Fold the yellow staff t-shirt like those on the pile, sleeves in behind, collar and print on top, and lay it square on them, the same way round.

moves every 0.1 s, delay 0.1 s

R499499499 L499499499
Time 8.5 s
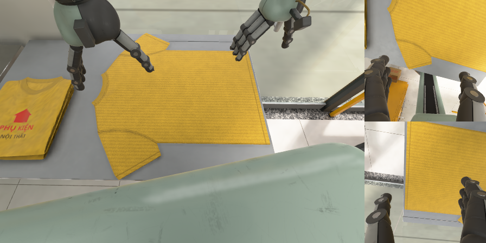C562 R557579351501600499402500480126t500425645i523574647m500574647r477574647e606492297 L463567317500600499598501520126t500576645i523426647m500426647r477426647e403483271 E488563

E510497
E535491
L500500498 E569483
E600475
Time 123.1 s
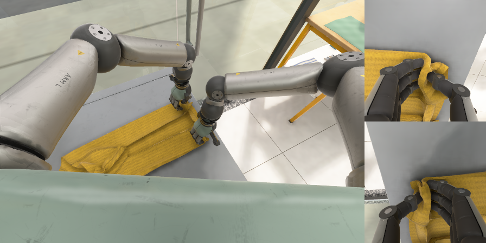C562 R523674324497600498412496452007t500489642i523511645m500513645r477511645e590569316 L498674368497600499588504548005t500510642i523489645m500488645r477490645e452561328 E503562

hold
Ri500497500
Lt500494498i500503499m500505499
Lr500502500
Ri500497499m500495499
Rr500497500 Lt500493498i500503499
Lr500502499
Rt500508497 Lm500505498
Rm500494498r500497499 Li500504499m500506498
hold
Lt500493497
Lr500503499
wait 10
L498501498
R499499498 L498500498
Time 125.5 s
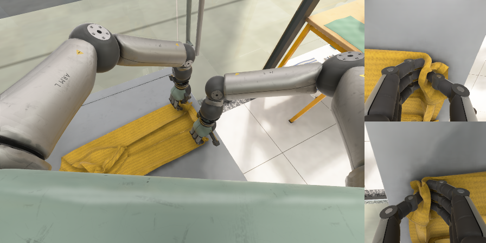C562 R523674324497600498412496452006t500489643i523511645m500513646r477510645e590569316 L498673368497600499588504548004t500510643i523490645m500488646r477491645e452561329 E503562

R499497498 L497497498
R498495498i500497499r500497499e497496502 L497495498
R498493498e496493503 L497493498500500499500
R497490497501500499500e496493503 L497490497t500493497
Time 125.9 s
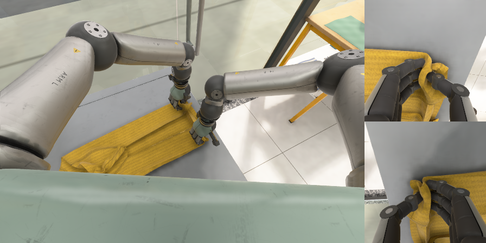C562 R522672323497600498412496452006t500489643i523510645m500513646r477510645e589567316 L497672367497600499588503548004t500509642i523491645m500487646r477492645e450560329 E503562

R496488497 L496488497
R495487497 L496487496
R495486496 L495486496500500499500m500507498
R494484496500500499500 L493485496
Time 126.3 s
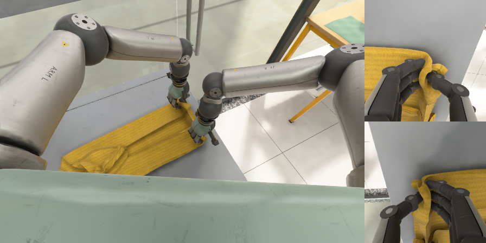C562 R521668322497600499412497452006t500489643i523510645m500513646r477510645e589565317 L496667366498600499588503548004t500509642i523491645m500487646r477492645e447557329 E503562

R492483495 L491483495i500503499e489486501
R490481494e489484506 L490480494
R489479493501499499500e485475508 L489479493501499499500t500493497
R488478491e484477507 L488479491
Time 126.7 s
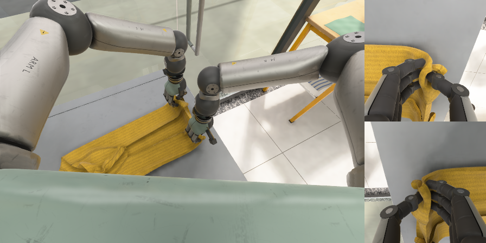C562 R517659320499600500413499451006t500489643i523510645m500513646r477510645e584557320 L492658364499600500587501548004t500509642i523492645m500487647r477492645e438549330 E503562

R486478491e483478506 L485478491
R485478491500499499500e482477506 L485477491500499499500
R485479490e484480505 L485479490
R485480490e486485503 L485480490
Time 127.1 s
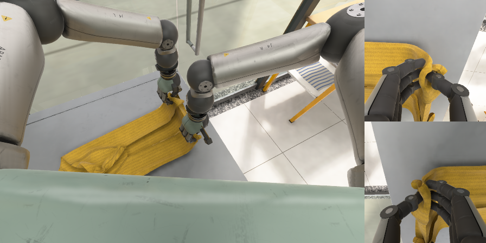C562 R512650317500600500413500450006t500489643i523510645m500513646r477510645e579549322 L486650361500600500587500549004t500509642i523492645m500487647r477492645e431543329 E503562

R486481491e485482502 L485482491500499499500
R487483491500499500500e483479501 L486484491
R487485492e487483501 L486485491500499499500
R488487492e487490500 L487485492
